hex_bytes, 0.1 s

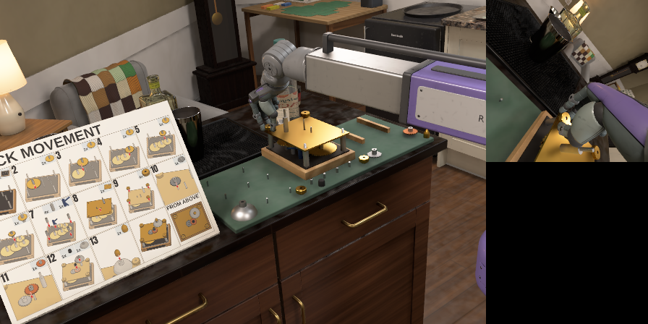R 7 498 1183, 17 98 11, -57 0 82, 14, tips 14 33 121, 25 62 122, 3 62 122, -8 28 68, -17 30 59. Base. Camera 599, -5 45 89, 99 12 0

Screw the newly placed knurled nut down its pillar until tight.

7FE8077FD83E80295DFEF8008008008008008008008008008008008007FD80C7EF800800800
